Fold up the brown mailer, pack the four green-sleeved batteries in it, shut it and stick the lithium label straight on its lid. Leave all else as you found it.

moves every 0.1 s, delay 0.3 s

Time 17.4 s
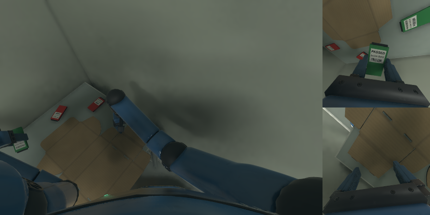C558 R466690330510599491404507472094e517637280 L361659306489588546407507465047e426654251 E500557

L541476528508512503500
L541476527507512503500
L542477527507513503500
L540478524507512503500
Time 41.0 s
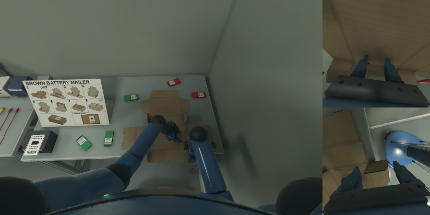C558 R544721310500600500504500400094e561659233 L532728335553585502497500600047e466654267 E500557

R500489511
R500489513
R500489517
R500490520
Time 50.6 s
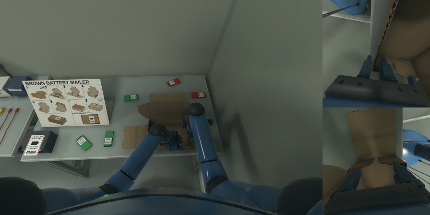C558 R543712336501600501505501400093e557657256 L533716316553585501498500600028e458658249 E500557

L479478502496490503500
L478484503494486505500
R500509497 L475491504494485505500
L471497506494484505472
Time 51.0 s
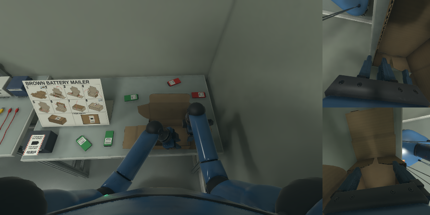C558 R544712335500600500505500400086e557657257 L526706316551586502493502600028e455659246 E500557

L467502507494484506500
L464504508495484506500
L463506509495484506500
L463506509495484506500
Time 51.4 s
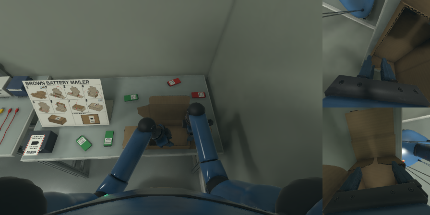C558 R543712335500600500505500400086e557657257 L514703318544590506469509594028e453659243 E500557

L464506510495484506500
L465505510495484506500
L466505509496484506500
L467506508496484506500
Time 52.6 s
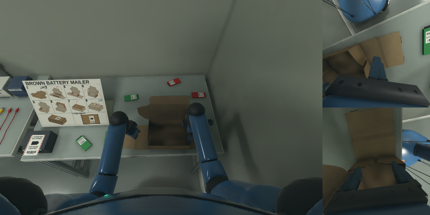C558 R543712335500600500505500400086e557657257 L468711328516599507412510547000e452659244 E500557

L473517508496483505500
L480521506497484504500
L487525504497486504500
L493527502497489503500
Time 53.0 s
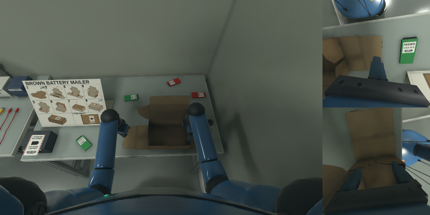C558 R544712335500600500505500400086e557657257 L451716332507600505403505522000e451658250 E500557

L497519502499494502500
L499509501500498501500
L500503500
hold
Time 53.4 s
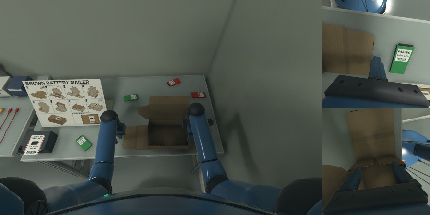C558 R544712335500600500505500400086e557657256 L444728334501600500400501499000e450657255 E500557

hold
hold
L506500501
L510501500
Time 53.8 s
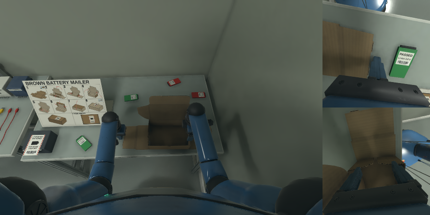C558 R544712335500600500505500400086e557657257 L444730334500600500400500499000e450657255 E500557

L508501500
L505499501
L504494501
L505489501
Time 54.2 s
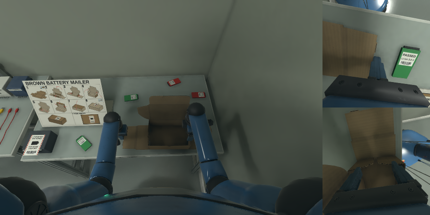C558 R544712335500600500505500400086e557657257 L446730334500600500400500499000e451657255 E500557

L508481501
L513475500
L522473500
L525475500500500498500
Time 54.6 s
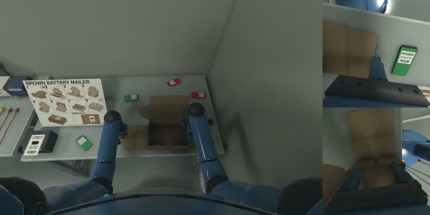C558 R544712335501600500505500400086e557657257 L448725334499600500400499499000e452658254 E500557

L503490501500500491500
L477509502500500484500
L475528505500500481500
L486540506500500483500
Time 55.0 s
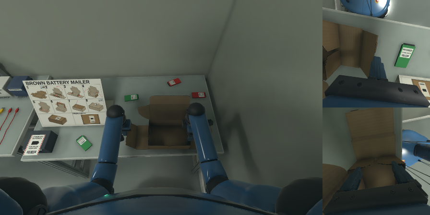C558 R543712335500600500505500400086e557657257 L452715334504600500400504498000e451658254 E500557

L494527505500500490500
L499508502
L502500501501500500500
hold
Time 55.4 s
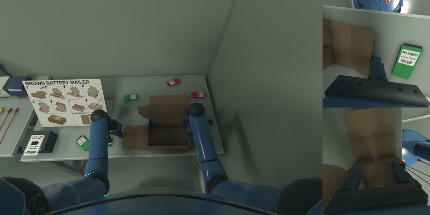C558 R544712335500600500505500400086e557657256 L445728335528596500404528498000e448656259 E500557

L501500500500500499500
L506501501500500493500
L513497501500500486500
L520482501500500482500
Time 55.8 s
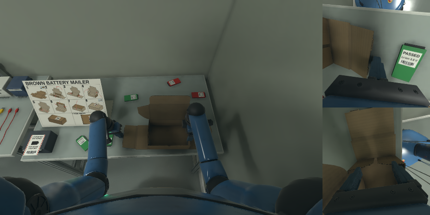C558 R543712335500600500505500400086e556657257 L445728336528596501404528499000e447657259 E500557

R501509497500500500497 L526471501500501483500
L537480501500500489500
L540496501
L527515500
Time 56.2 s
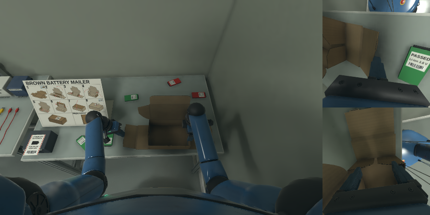C558 R544712335501600501505500400086e557657257 L453721336550587501413550499000e446656260 E500557

L512526500500500499540
L508511500501500500540
L511493499502498502540
L516481500507495504540
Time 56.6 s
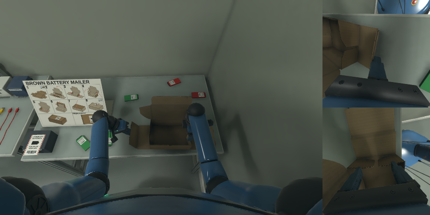C558 R544713336501600501505501400083e557657257 L462723338553585502415553499000e447657261 E500557

L519473503514492505540
L522477503516491504500
L524484504516491502500
L528492504516492502500
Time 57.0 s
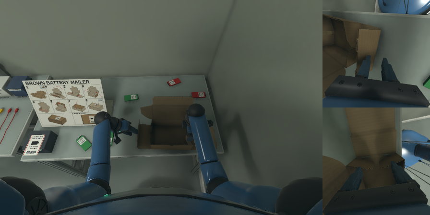C558 R544712335501600501505501400082e557657255 L467717336549586512413549499040e450658253 E500557

L529497502515492502500
L519499501509495501500
hold
hold
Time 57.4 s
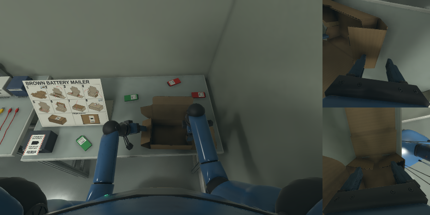C558 R544713335500600501505501400082e557657256 L478711338542582539411546499058e452659237 E500557

hold
hold
R504509500 L513503502502500503500
R507510500 L526503502504500506500
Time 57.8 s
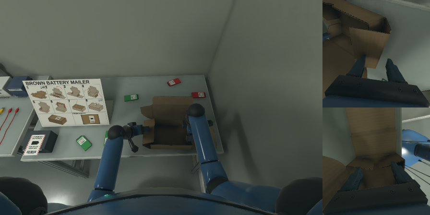C558 R544713335500600501505501400082e557657256 L480710338540580544411546499058e451659232 E500557

R510511499 L530503502504500507500
R510512499 L529504502504500508477
R508513499 L521509502504499512500
L512514502503499516500
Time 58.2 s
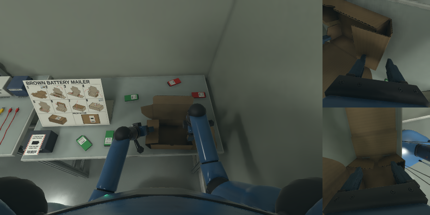C558 R546712336500600502505502400081e558658256 L489711338535580548408539500058e451659233 E500557

L504520502502500518500
L501525502500500517500
L500528503499500514500
L499525503500501511500
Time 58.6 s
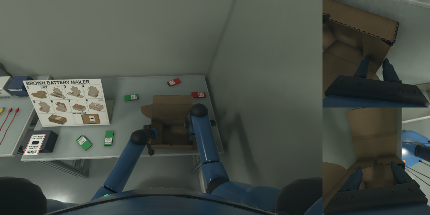C558 R547713336500600502505502400081e558658256 L494714338518583553402521501037e450659235 E500557

L499516502500501507500
L500506502499500502500
hold
hold
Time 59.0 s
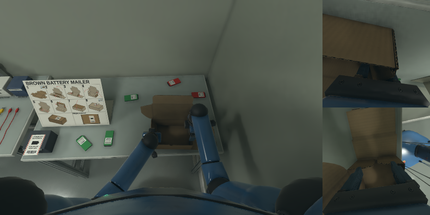C558 R547712336500600502505502400081e557658256 L493725338501584554400500502036e452659241 E500557

L497501502500499500490
L494500501500499500490
L492500501500500501473
L491501502
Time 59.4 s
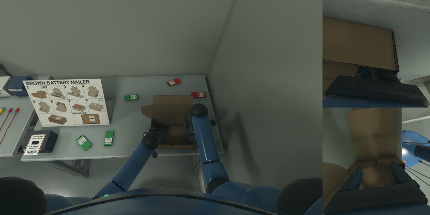C558 R547712336500600502505502400081e558658256 L493725338501585553400500501036e452659241 E500557

hold
hold
hold
hold
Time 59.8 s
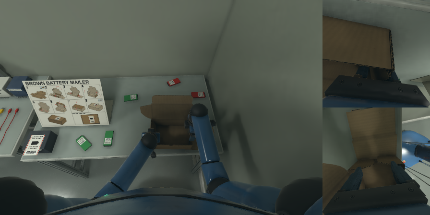C558 R546712336500600502505502400082e557658256 L491725338501585553400500501037e451659240 E500557

R499501503500500500500 L503501502500500500500
L504501502500500500500
R501502502
hold
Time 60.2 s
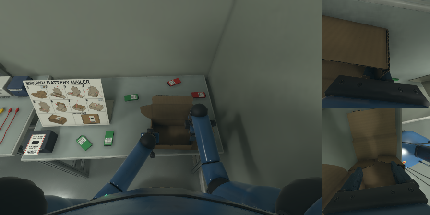C558 R547712335501600502505502400083e558658256 L491725338501585553400500501015e452659239 E500557

L500501501500500500505
L501501501500500500504
R500501500
hold
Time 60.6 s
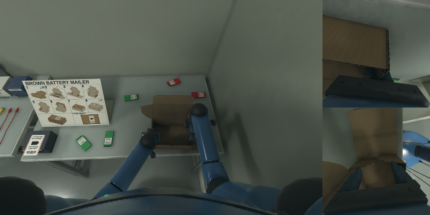C558 R547712335501600502505502400083e557658255 L491725337501585553400500501014e451659238 E500557

hold
R500498500500500500511 L501501501500500501500
R500495500 L501501502
R501489501500505500500 L500502502500500502500
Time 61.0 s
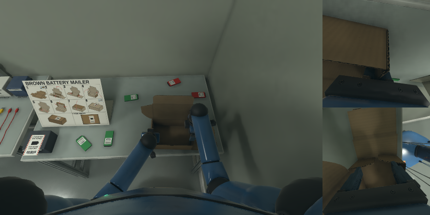C558 R547712335501600502505502400083e557657255 L491725337501585553400500501014e451659239 E500557

R501486501500510500460 L498502502
R501491500500513500460 L486502502
R501497500500516500460 L473502502
R502500498500518499460 L467502501500499501500
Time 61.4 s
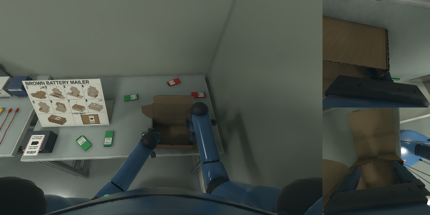C558 R547708335501600502497502400094e557657256 L491725338500585553400499502014e451659239 E500557

R502500497500518499460 L465502500
R502501497500517500460 L465501500
R503502497500517500460 L466501500
R504504498500517499463 L467501500
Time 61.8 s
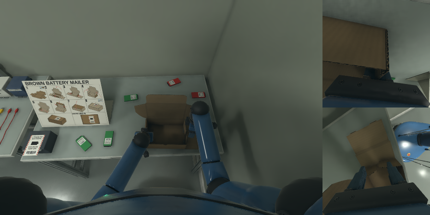C558 R547707334502600502475502403054e557657255 L480725338500585553400499501013e450659236 E500557

R503505499500517498500 L469501500
R503505500500518499500 L480501500
R503505500501518499500
R503506500501517499500 L498503500
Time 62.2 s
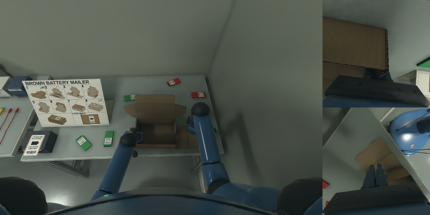C558 R549709333504600501447503415000e557658254 L464725338500585553400499501013e450658230 E500557

R504507500500517500500 L499504500500500502500
R505508501500517500500 L499505500
R505508502501517500500 L499507500
R505510503501518500500 L499508500499500502500
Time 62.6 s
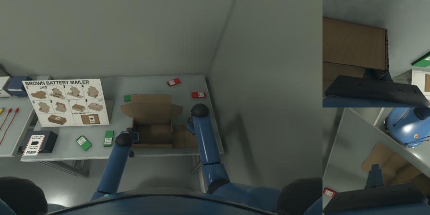C558 R551711334505600501426504433000e557658254 L463725339499585553400498501013e450658231 E500557

R505511503501518499500 L498509500
R505512504501517498500 L499509500
R506513505502517499500
R507514505502517500500
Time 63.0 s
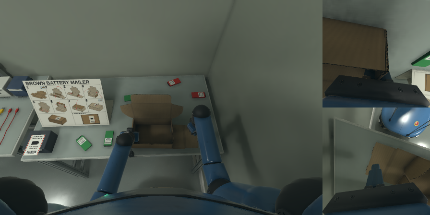C558 R553715334505600501412505453000e558658255 L463725339499585553400498501014e450658231 E500557

R510515503501517501500
R514514501500517503500
R516514498499516505500
R513516498499512504500
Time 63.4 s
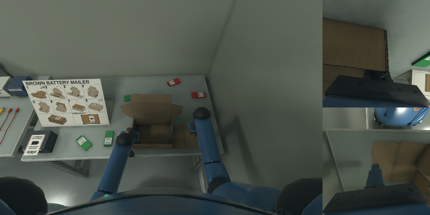C558 R557722336506600501402506482000e558658256 L463725339499585553400498501013e450659231 E500557

R508516499500507503500
R504512499500503502500
R501507500
hold
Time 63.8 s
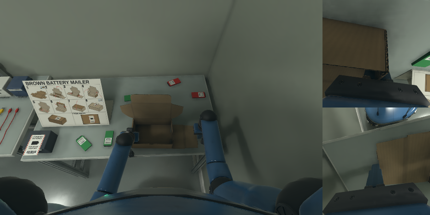C558 R562728335501600500400501499000e559657256 L463725339499585553400498502013e450658231 E500557

R500501502
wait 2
R497501504
R494502506
R494501505
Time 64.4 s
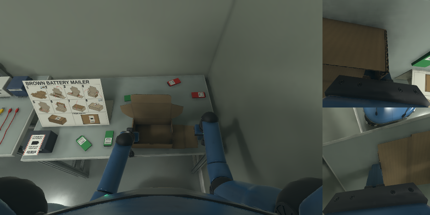C558 R563730334499600500400499501000e560657256 L463725339499585553400498501013e450659232 E500557

R495500503 L499508500
R496496502
R495490502
R492481502
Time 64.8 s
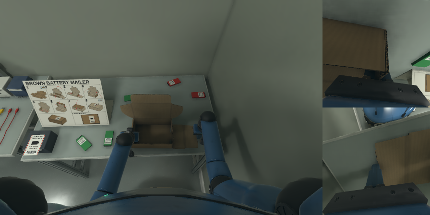C558 R561730336500600500400500501000e560657258 L463725339499585553400498501013e450659232 E500557

R487475501
R478472501
R475475502500499502500
R497491502500499509500
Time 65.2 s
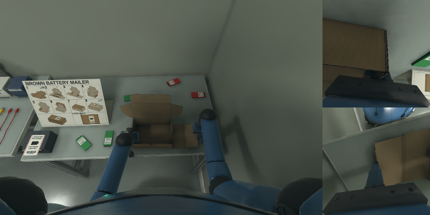C558 R559722336500600500400500501000e559657256 L462725339499585553400498501013e450659231 E500557

R523510503500500516500
R525529506500500519500
R514540507501500518500
R505528504501500510500
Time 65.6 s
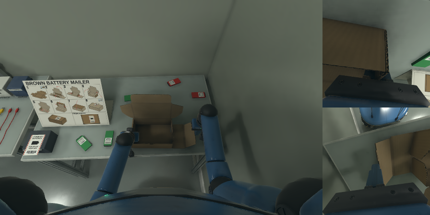C558 R557717336492600500400492500000e559657257 L463725339499585553400498501013e450659232 E500557

hold
R499500501500500500500
hold
R499501501500500501500
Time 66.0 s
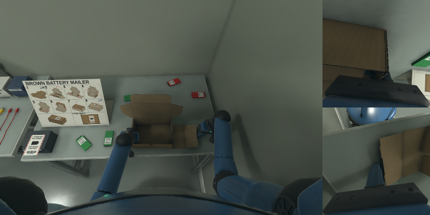C558 R563729337472596500404472500000e563656261 L462725339499585553400498501013e450658231 E500557

R494501502500500508500
R487497502500500515500
R480483502500500517500
R474471502500500516500
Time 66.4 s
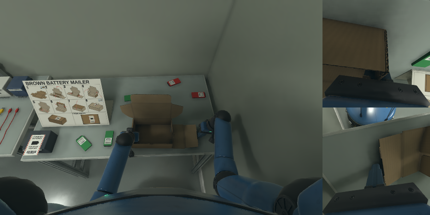C558 R561729337467594500406467500000e564656262 L463725339499585553400498501013e450659231 E500557

R463480501500500511500
R460496501
R474516501499500501500
R488527500499500501540
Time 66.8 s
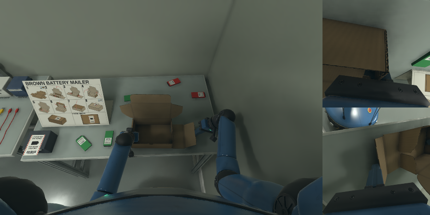C558 R550720338447585501415447500000e564656261 L462725339499585553400498501013e450659231 E500557

R494510500501501500540
R494483502504502499540
R488472503509505497540
R483471504514508496540
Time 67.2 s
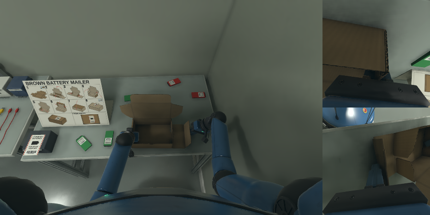C558 R544726338447585500415447501000e563656262 L462725339499585553400498501013e450659231 E500557

R479476504516509497540
R475484504516509498531
R472493504516509498500
R472498502514508498500
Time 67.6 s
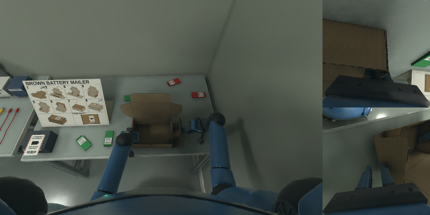C558 R538713339453585522412452500042e560659247 L462726339499585553400498501013e450659232 E500557

R482500500509505499500
hold
hold
R500503501499499499500
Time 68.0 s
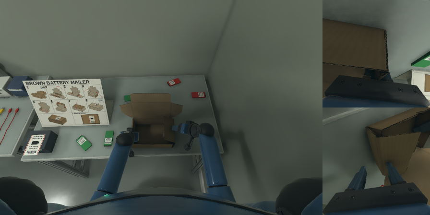C558 R527710339459580544411454501058e560659234 L463726339499585553400498501013e450659232 E500557

hold
hold
R483504502503501493500
R467507504506501487477
